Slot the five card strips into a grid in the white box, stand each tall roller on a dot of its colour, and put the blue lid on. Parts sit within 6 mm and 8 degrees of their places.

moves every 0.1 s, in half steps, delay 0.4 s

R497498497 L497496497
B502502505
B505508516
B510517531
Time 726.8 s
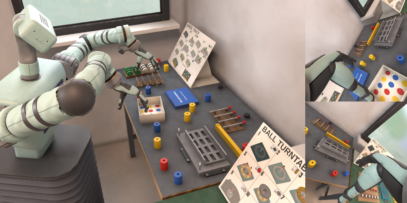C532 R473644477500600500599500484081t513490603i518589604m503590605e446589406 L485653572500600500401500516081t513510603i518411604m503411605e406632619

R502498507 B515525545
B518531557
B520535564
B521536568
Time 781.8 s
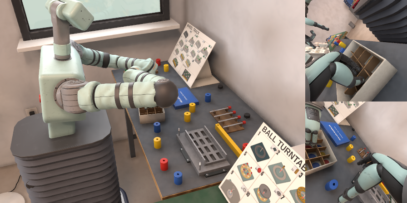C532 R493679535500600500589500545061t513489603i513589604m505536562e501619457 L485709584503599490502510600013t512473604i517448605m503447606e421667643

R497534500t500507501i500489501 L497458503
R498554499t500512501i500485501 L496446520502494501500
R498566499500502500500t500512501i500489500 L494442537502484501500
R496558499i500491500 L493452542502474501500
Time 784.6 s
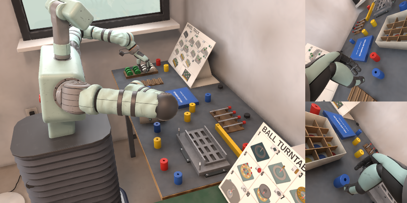C532 R493696535500600500590500544030t513510604i513568605m505537563e501633458 L478683633500600500406500533013t512473604i517448605m503447606e386627659

R500526497
R500534497500498500500
R500534497t500503500i500497500
R497524497t500505500i500495500
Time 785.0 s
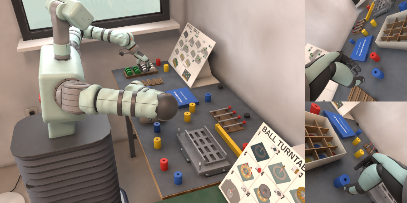C532 R493697535500600500590500544030t513510604i513568605m505537563e501633459 L478683633500600500406500533013t512473604i517448605m503447606e386627659

R497514497i500495500
Rt500504500i500495500
R498500499t499504500i500495500
Rt499504500i500495500
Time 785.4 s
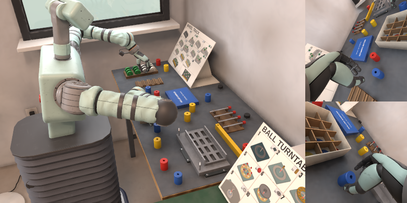C532 R493705535500600500589500545028t513512604i513566605m505537563e500639458 L478683633500600500406500533013t512473604i517448605m503447606e386627659

Rt500504500i500495500
R500494497t500499500i500499500
R500480497t500504499i500496499m500500499
R498464499t501509498i501492498m500500497
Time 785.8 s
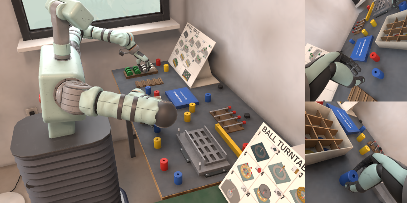C532 R493706535500600500589500545019t513517605i513560605m505536563e500641458 L478683633500600500406500533013t512473604i517448605m503447606e386627659

R495442506t501512498i501490498e507456511
R493428518i501490498m500500497
R487442546494490500500i501489497m500500497
R482464574492478501500 L498498499
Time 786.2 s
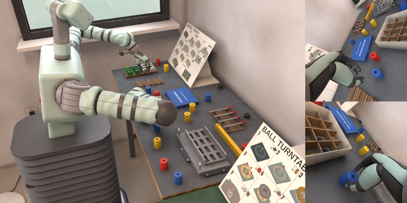C532 R493704535500600500589500545018t513517604i513559605m505536562e500640458 L478683633500600500406500533013t512473604i517448605m503447606e386627659

R480484583492472501500m500500497
R479496577492472501500
R483500557493482499500
R490500536497490500500t501511498m500500498
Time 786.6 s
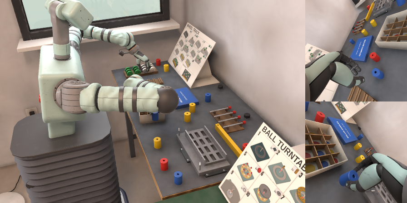C532 R491692543500600497586501550016t513519604i513558605m505537558e502630464 L478682633500600500406500533013t512473604i517448605m503447606e386627659

R494498516
hold
R500498497501500498500i502490498m500501498
hold
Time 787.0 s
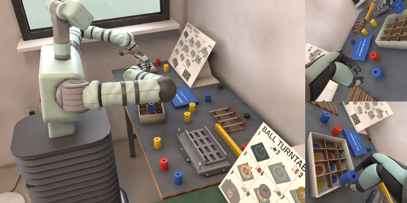C532 R488691558501600491577505563016t513518605i512558605m505537556e501629480 L478683633500600500406500533013t512473604i517448605m503447606e386627659

hold
R498502499
R498510499500498500500
R500522497
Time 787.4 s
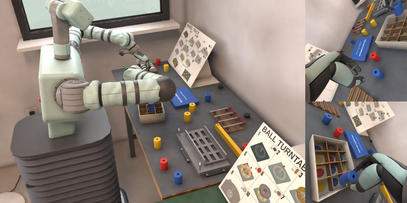C532 R487691559501600491576505565017t513518605i513558605m505537553e501630482 L478683633500600500406500533013t512473604i517448605m503447606e386627659

R498532496
R497536497
R498536499497500500500
R498532499496500499500
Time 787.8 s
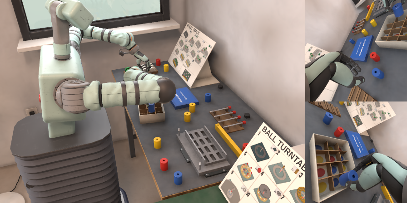C532 R487693560501600491576505565017t513519605i513558605m505538553e501631482 L478683633500600500406500533013t512473604i517448605m503447606e386627659

R498524499496500499500t500508498i500492498
R498514499t500503500i500497500
Rt500499500i500501500
R498498496t500499500i501501500
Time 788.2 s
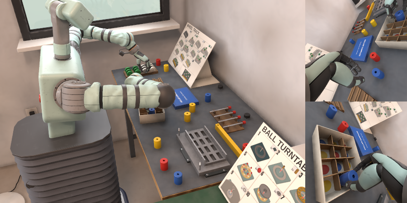C532 R487702560501599489576507565017t513519605i513558605m505538553e500637483 L478683633500600500406500533013t512473604i517448605m503447606e386627659

Rt500498500i500502500
Rt500498500i500502500
Rt500496500i500504500
Rt500497500m500500501
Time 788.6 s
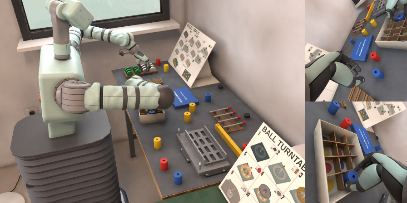C532 R487705560501599488576507565019t513517605i513559606m505538553e500639484 L478683633500600500406500533013t512473604i517448605m503447606e386627659

R498498499t500499500m500499505
Rm500498506
Rm500499506 Li500499501
Lt500507501i500491502m500506496
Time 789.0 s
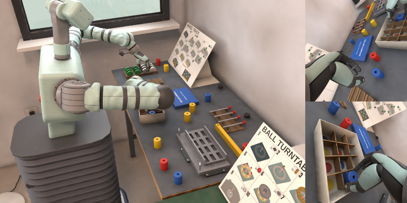C532 R487705560501599488576507565023t513514605i513563606m505538553e500639484 L478683633500600500406500533013t512473604i517448605m503447606e386627659

Ri499501500 Lt500519502i498479502m501515483
Lt500529500i496470499m502514469
Lt501529498i496473496m501507466
Lt500521497i497483496m501503478
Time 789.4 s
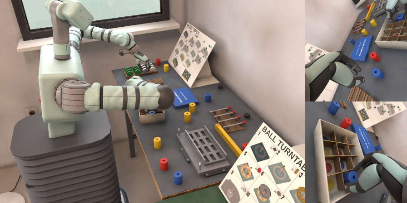C532 R487705560501599488576507565024t512514605i513564605m505536559e500640484 L478683633500600500406500533014t512473604i517447606m503448605e386627659

Ri500501500 Li499493498
Lm500501495
hold
Lm500499497
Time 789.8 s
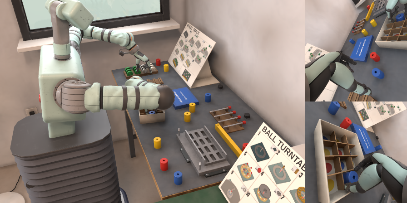C532 R487705560501599488576507565024t513514605i512564605m505536560e500640484 L478683633500600500406500533052t513503605i514415605m505463570e386627659

R500496497i501501500 Lt501499500i500504501
R500486497 L505502488500502500500t501494501i500512501
R500470497i501500500m500500501 L512508476500506500500t500488501i499517501
R522462495501504498500i500499500 L521516466500516500500t500485501i500514501
R553462490503508500500t500499500i499501500m500500502 L530522455500526500500t500487500i500506500
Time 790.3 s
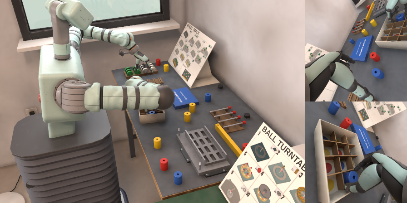C532 R487705560501599488576507565024t513514605i512565605m505536560e500640484 L478683633500600500406500533061t512511603i513411604m505464563e386627659

R577474487507512501500t500497500i499503500 L536526449500532500500t500498500i500502500
R591486486508516499500 L534528448500534500500t500495500i500508500m500500499
R595494484508518499500i500502500e504498467 L534528448501534498500t500496500i500503500m500501500
R595496484511518499500e502500473 L533526449500534497500t500496500i500502500m500501500
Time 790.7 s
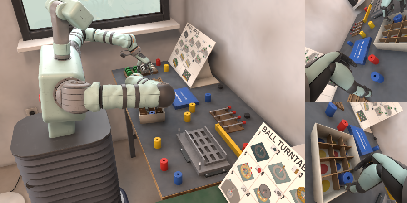C532 R489700559502599488577507564024t513514605i513565605m505536561e500636483 L481685628500600500408500539042t513500604i513427605m505463562e390633659

R592494484510516498500 L526520457498526499500t500501500i500498500m500500501
R587494484507514498500 L520514467500514500500t500498500
R566496488507512498500 L510508479
R545496491 L502500491
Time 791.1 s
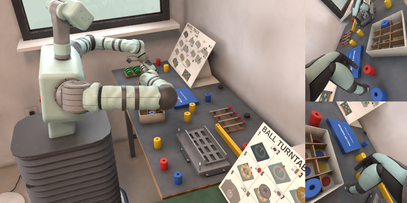C532 R509697557500600493583504555028t512511605i512568605m505536562e502634475 L489692617500600500421500561031t513492605i513434605m505463562e403646657

R524496494
hold
hold
hold
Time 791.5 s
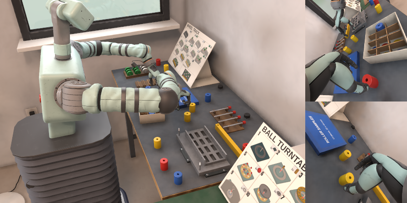C532 R526697555500600499589501547029t512511605i513568605m505536562e502635471 L494696611500600500430500571031t513491605i513432605m505464563e411652653

hold
L499516504
L499534510501502498500t500497500i500503500
L501540508t500495500i500505500
L500538503t500495500i500505500
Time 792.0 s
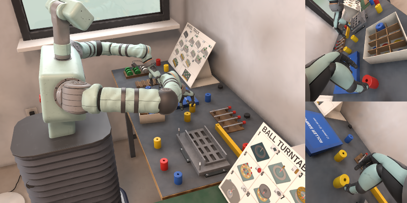C532 R531696554500600500589500545029t512511605i513568605m505536562e502635470 L494696610500600500429500571029t513490604i513432605m505463563e411652653

L498522499t500496500i500505500
Lt500496500i500505500
Lt500496500i500505500
Lt500496500i500505500
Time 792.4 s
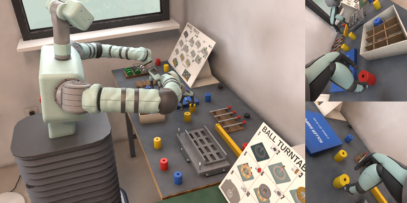C532 R531696554500600500589500545029t512511605i513568605m505536562e502635470 L494703612500600500430500571026t513487605i513434605m505463563e410656652

Lt499500500i500501500
L498482499t500496499i501505499m500500499
L498464496t500492498i501509498m500500497
L496442492t501489497i501511497
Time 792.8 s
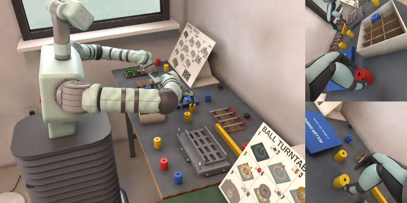C532 R531696554500600500589500545029t512511605i513568605m505536562e502635470 L494706612501600500430500571019t513483605i513440606m505463563e410657652

L494428482m500500497
L486438454500496500500t501489498i501511497m500500497
L480458428500494500500
L476478414499492502500m500500497
